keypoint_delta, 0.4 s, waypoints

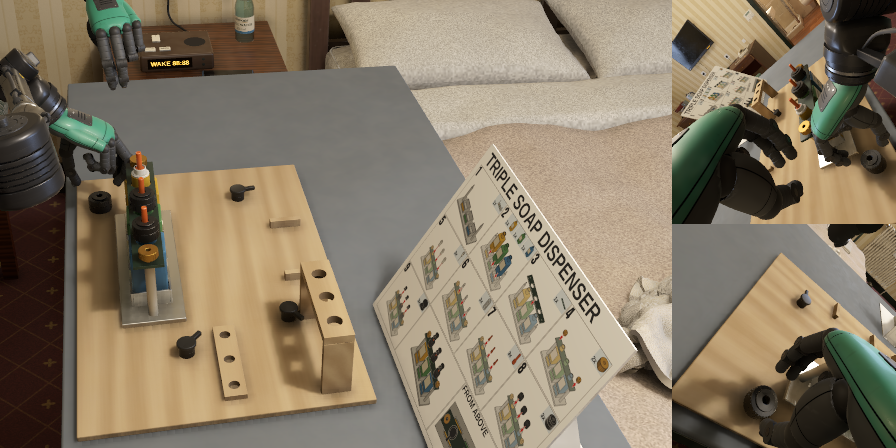R -352 833 1327, 0 100 0, 98 0 22, 49, tips 15 15 124, 23 79 125, 7 79 126, -10 40 66, -22 39 59. L -327 700 1418, 18 96 -23, -37 28 89, 20, tips 15 -29 125, 24 -64 125, 6 -64 126, -10 -40 66, -21 -39 59. Base. Camera 902, 2 56 82, 100 -4 0

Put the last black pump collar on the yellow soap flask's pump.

R500505500504500502495500499t500501500i500500500m499499500r500501500l501500500 L500500500501499495498501503t500500500m500500500r500500500l499500499 B500500500
